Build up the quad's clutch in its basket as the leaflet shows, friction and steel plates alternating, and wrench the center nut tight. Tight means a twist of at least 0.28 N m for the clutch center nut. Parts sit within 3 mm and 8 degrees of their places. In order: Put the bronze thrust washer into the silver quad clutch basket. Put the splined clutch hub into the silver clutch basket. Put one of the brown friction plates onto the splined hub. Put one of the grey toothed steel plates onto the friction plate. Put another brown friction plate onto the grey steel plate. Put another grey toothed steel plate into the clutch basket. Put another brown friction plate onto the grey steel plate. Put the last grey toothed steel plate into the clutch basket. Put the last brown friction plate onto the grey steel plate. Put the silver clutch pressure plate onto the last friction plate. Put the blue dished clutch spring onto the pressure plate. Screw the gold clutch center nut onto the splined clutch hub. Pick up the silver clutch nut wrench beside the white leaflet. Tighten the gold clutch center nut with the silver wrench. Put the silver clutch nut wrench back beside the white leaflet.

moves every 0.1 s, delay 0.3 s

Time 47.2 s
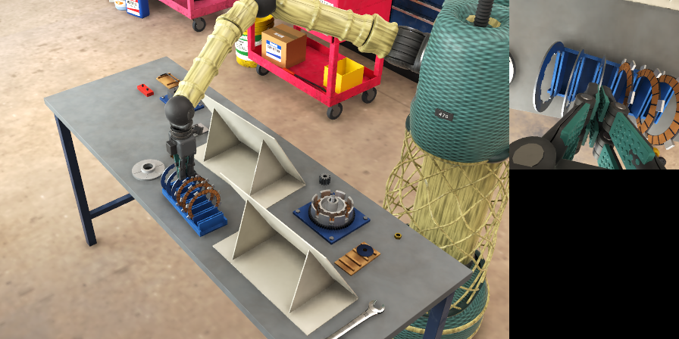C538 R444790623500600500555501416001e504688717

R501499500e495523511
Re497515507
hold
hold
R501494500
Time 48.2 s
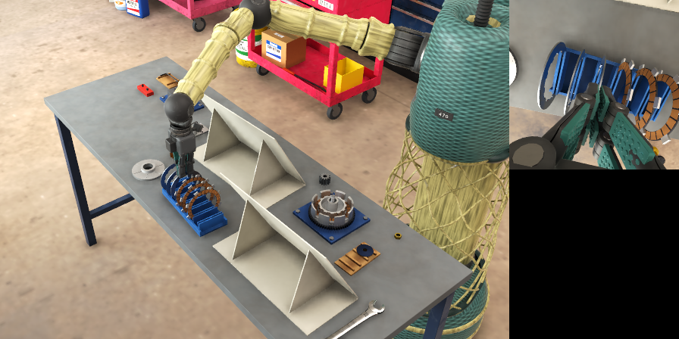C538 R444785623500600500555500416001e502699725

R501448500e504484501
R502447499e505482500
R506451497e505483499
R513458494501499500500e505485499
R524467490501497500500
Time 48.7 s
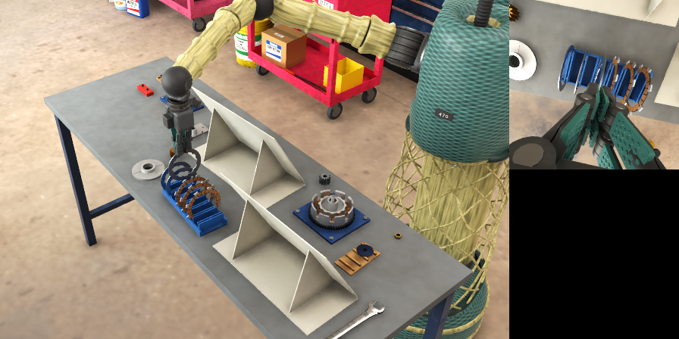C538 R444760623500600500555500416001e505691727

R535475485500496500500
R547483480500493500500
R555488477500491499500e503491496
R559494475500490499500e502493494
R560500475500489499500e502492491
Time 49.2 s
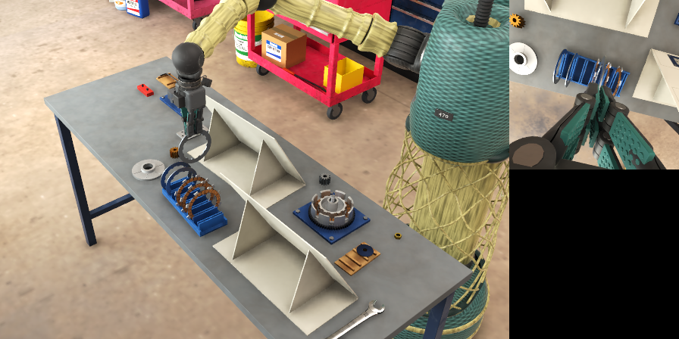C538 R459744616499600500560501420001e507683727

R561503477500488499500e502492489
R562505478500488500500e501495487
R562507479501489501500e502492482
R561510480503489503500e504488476
R561512481508489510500e510478463
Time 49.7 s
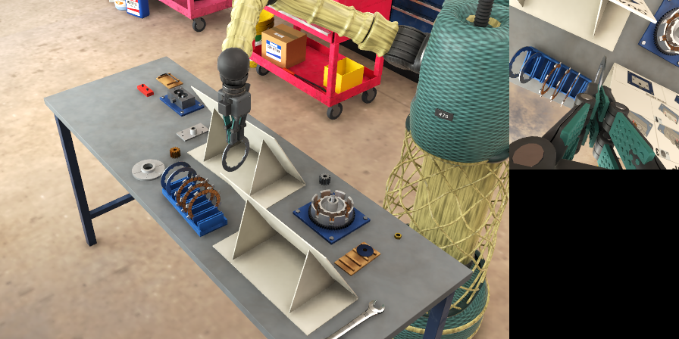C538 R488743604499600500574501433001e508679723

R561514483512489518500e517468448
R559514486513489523500e523465440
R556515489512490524500e524473436
R552517492511491523500e526479435
R547519495510491522500e531480434
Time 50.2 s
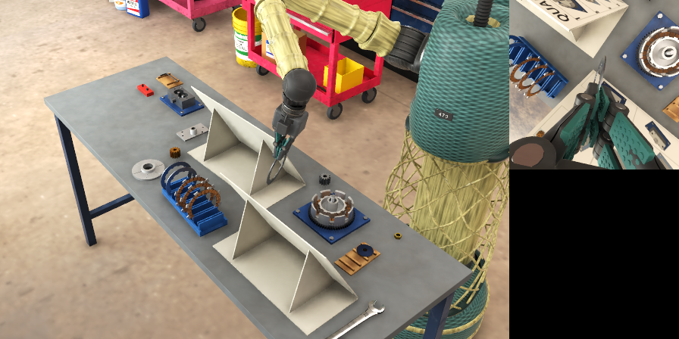C538 R524750593473595514583531454001e515665698

R545520497509491521500e536483434
R544521500508492521500e539488434
R541523502507492521500e543494432
R537525505506492521500e545500433
R535528508505492521500e548508432
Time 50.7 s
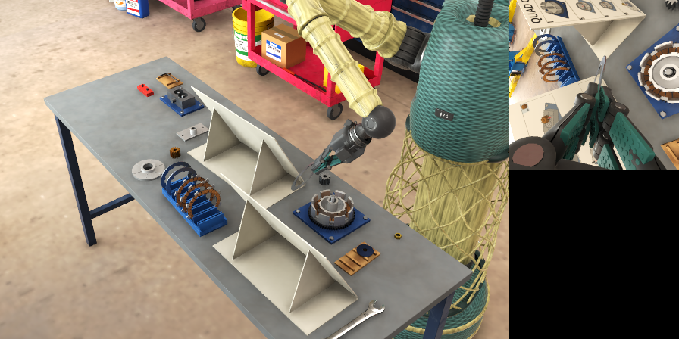C538 R550761590433571522567571477001e533655662

R533530510505492521500e550517432
R530533513504494521500e551529432
R526537517503495520500e549537436
R519537516502496514500e552529447
R513533513501498507500e553517461
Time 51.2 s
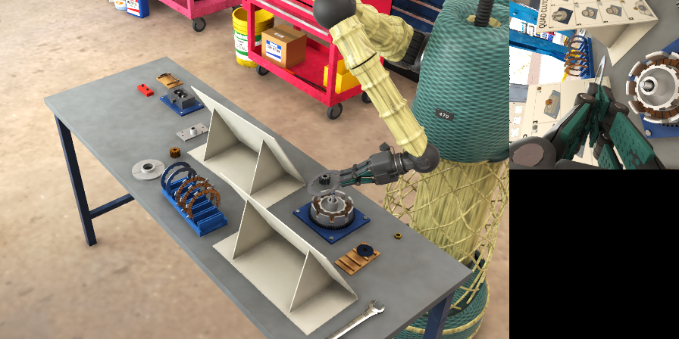C538 R569777595408536516535593493001e559661624

R507527508e534514476
R502523503500501500500e512517486
R499518500e501515492
R499511500
R501504500
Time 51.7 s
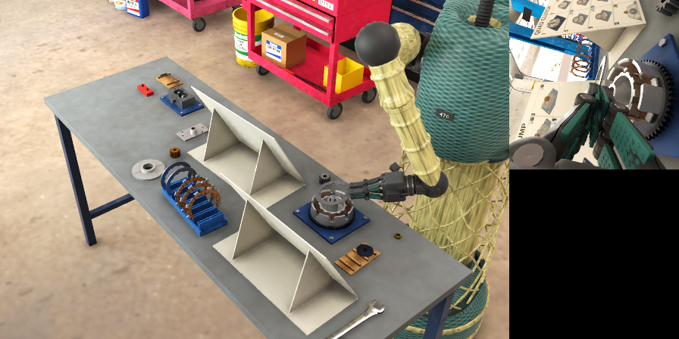C538 R575794600403521513521598496001e579674604

hold
hold
hold
hold
R500501500500499501500
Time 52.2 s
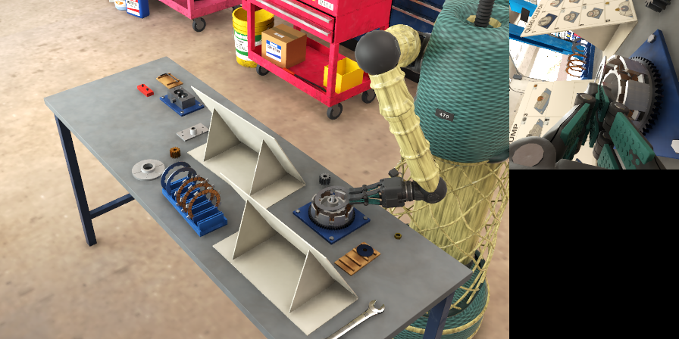C538 R575797600403522513522598496001e579676603

R499504500500499502500
R499507500
R500509499
R500508500
R500505500
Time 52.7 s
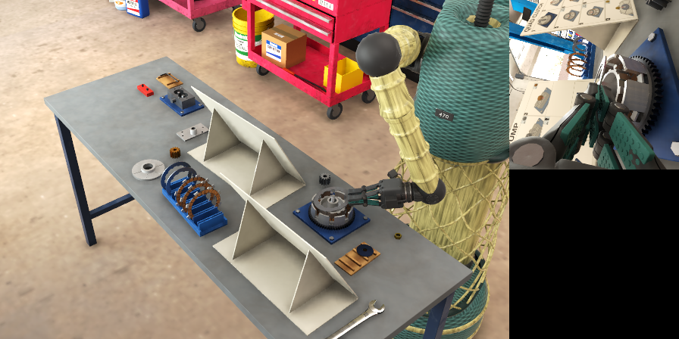C538 R575798600403520512520598497001e580677602

R500502500
R500501500500500500509
hold
hold
R503499500e498502500
